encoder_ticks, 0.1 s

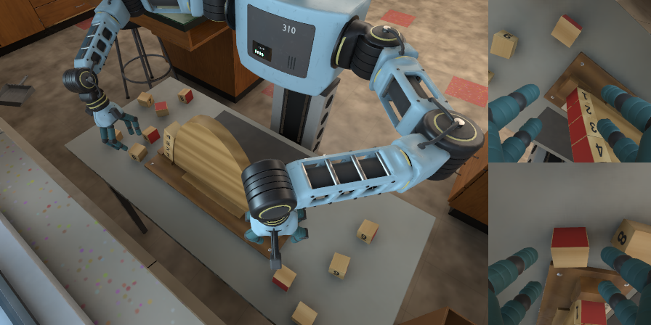R joints 94 67 -115 89 -68 67 0, 460 -330 841, -8 31 -95, -97 -25 0, 56, tips 18 -36 131, 19 36 131, -19 36 131, -19 -36 131. L joints 90 49 -86 87 -83 104 -13, 482 258 969, -22 1 -98, 58 -80 -14, 55, tips 18 36 131, 19 -35 131, -19 -35 131, -19 35 131. Torso joints 676. Base. Camera 715 360 1520, -48 -38 -79, -61 79 -1
3120,2808,735,3066,1275,2815,2048,56,18,-36,131,19,36,131,-19,36,131,-19,-36,131,3068,2601,1072,3043,1103,3231,1896,55,18,36,131,19,-35,131,-19,-35,131,-19,35,131,676,0,0,2048

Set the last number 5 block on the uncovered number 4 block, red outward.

3120,2807,735,3065,1276,2816,2047,56,18,-36,131,19,36,131,-19,36,131,-19,-36,131,2988,2555,1043,2883,1067,3179,1550,56,18,36,131,19,-36,131,-19,-36,131,-19,36,131,676,0,0,2048
